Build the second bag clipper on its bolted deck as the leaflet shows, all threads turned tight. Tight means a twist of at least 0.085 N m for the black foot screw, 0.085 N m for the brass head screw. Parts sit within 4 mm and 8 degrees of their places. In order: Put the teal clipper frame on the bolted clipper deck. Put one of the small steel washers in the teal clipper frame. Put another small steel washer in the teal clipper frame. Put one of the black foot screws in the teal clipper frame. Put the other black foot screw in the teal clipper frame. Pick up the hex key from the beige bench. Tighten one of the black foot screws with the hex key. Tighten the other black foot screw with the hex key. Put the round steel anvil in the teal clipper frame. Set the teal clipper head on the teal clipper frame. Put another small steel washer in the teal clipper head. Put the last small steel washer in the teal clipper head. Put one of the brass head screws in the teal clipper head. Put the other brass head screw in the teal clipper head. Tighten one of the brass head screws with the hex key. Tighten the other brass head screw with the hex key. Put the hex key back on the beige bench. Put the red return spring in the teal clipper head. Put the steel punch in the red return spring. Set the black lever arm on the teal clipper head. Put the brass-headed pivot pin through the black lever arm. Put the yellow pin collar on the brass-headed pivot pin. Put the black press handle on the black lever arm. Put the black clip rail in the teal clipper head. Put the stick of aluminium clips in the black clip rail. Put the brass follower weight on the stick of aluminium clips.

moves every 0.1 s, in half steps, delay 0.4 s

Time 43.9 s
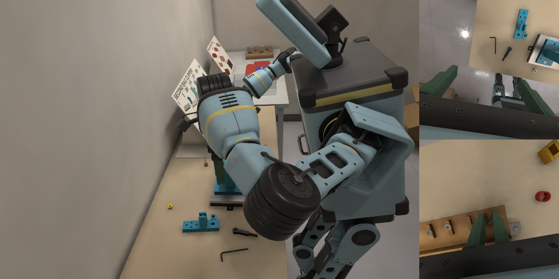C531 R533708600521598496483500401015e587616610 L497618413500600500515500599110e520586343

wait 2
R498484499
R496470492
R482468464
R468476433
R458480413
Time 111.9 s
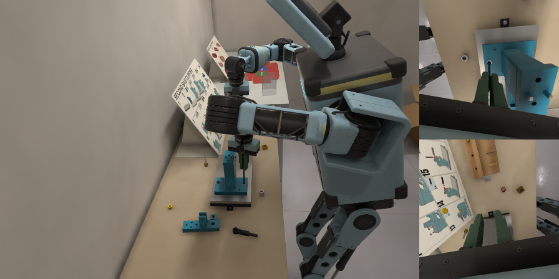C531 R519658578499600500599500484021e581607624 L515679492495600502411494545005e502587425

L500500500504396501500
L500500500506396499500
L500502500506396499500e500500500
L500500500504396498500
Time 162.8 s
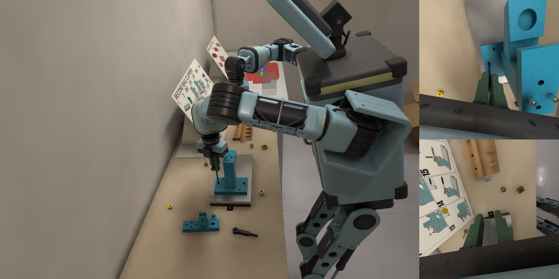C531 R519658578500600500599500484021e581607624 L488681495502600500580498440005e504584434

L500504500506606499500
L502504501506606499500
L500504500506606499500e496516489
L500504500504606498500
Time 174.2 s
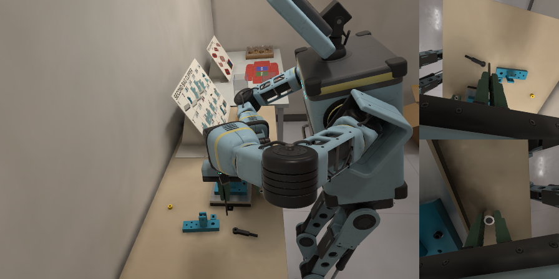C531 R531708486500600499599500484018e530642562 L495659428499600501401499515004e528586360

R496436548
R491432568 L500500500
R485430576
R468428571
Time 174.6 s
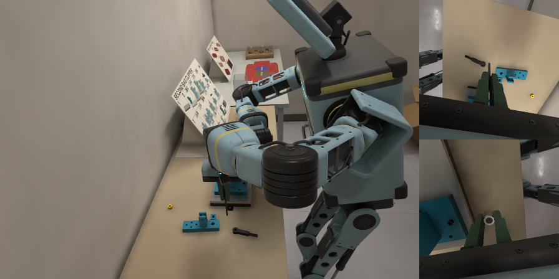C531 R531697488500600499599500484018e528638564 L495659428499600501401499515004e528586360

R450430560
R431434545
R419440534e500450520
R418450525
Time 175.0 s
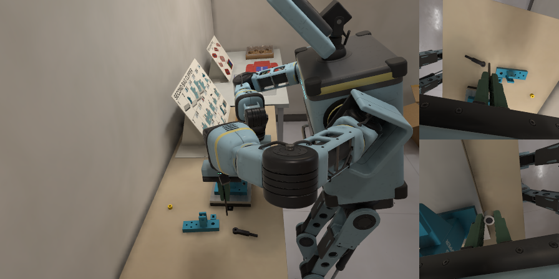C531 R530684500499600499599500484018e529629577 L495659428499600501401499515004e528586359

R425462519
R454492508
R481520498
R496522495
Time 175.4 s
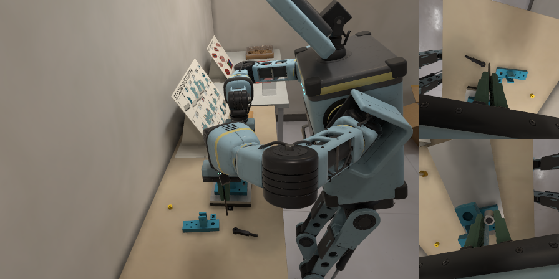C531 R514668511500600499599500484018e531618586 L495659428499600501401499515004e528587359

R500508497
hold
hold
R500506500
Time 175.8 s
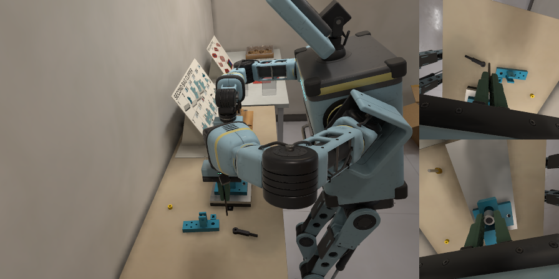C531 R505668512500600499599500484018e530616585 L495659428499600501401499515004e528587359

R500512500
R500516500
R500514503502500501500
R499512502
R500508500
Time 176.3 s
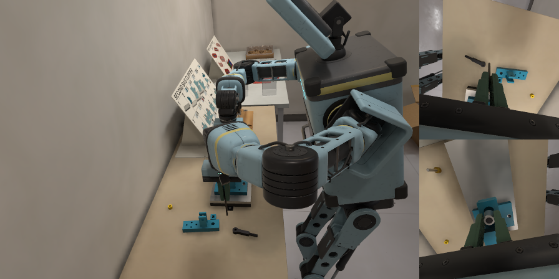C531 R505669512500600499599500484018e530616585 L495659428499600501401499515004e528587359

hold
hold
R500500500
hold
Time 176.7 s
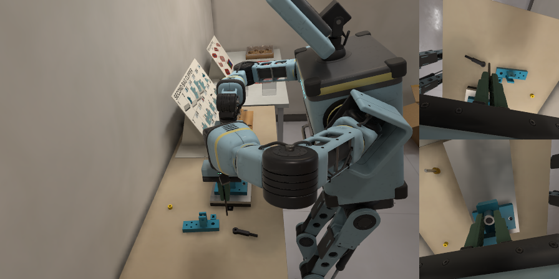C531 R505672513499600500599501484018e531618585 L495659428499600501401499515004e528587359

hold
R500502500
R500504500
R500506500
R500506500
R500504500
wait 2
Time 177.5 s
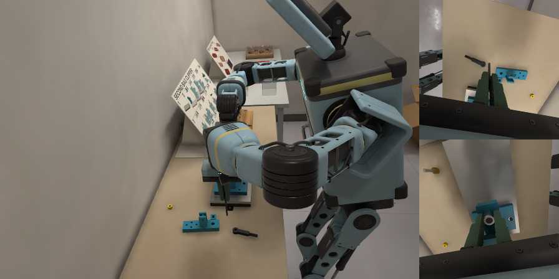C531 R505673512499600500599501484018e531618585 L495659428499600501401499515004e528587359

R500502500501500498512
hold
hold
hold
hold
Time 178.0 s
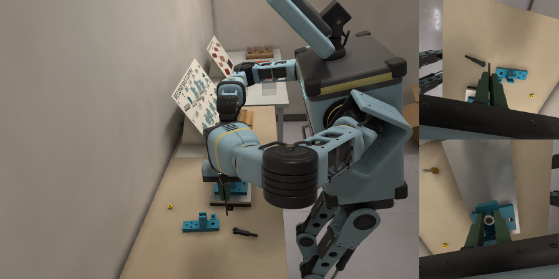C531 R505673512499600500599501484018e531619585 L495659428499600501401499515004e528587359

hold
R500488503
R502476504
R501464506
R501454506
R500438503
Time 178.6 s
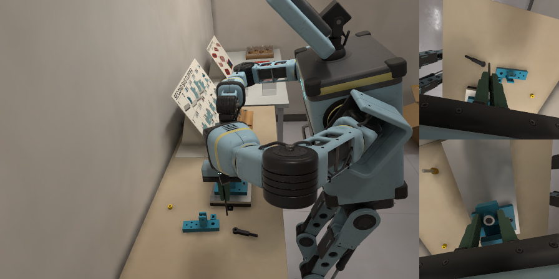C531 R505674512500600500599500484030e530619585 L495659428499600501401499515004e528587359

R499428502
R500438500
R500456500
R500478500
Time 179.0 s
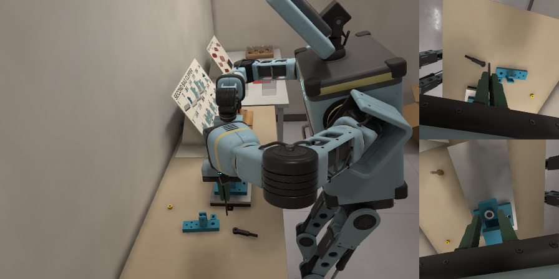C531 R506665514500600500599500484030e531615586 L495659428499600501401499515004e528587359

hold
hold
hold
B500504500
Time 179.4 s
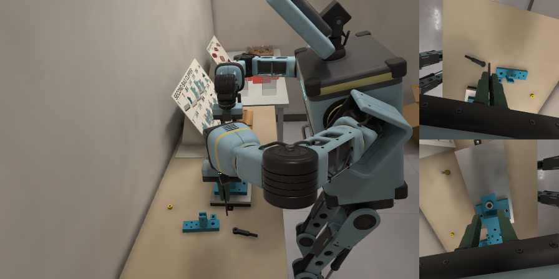C531 R506654514500600500599501484030e530609586 L495659428499600501401499515004e528587359

B500510500
B500517500
B500523500
B500528500
B500531500
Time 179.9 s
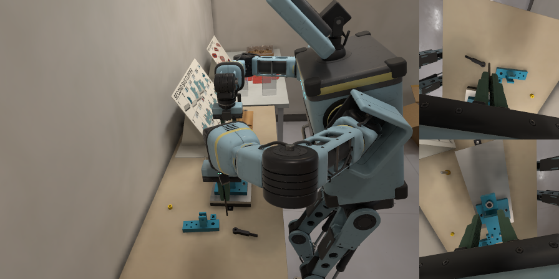C531 R506653514500600500599500484030e530608585 L495659428499600501401499515004e528587359

B500533499
B500534499
B499534500
B499531500
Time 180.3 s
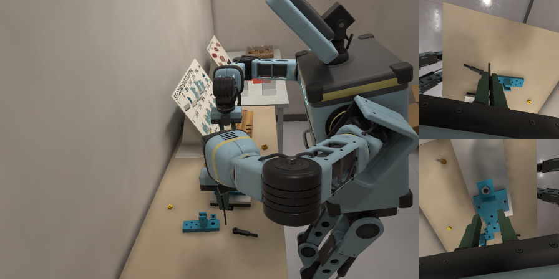C531 R504653502500600500599500484030e528608576 L493659417499600501401499515004e526587350

B500527500
B500522500
B500516500
B500509500
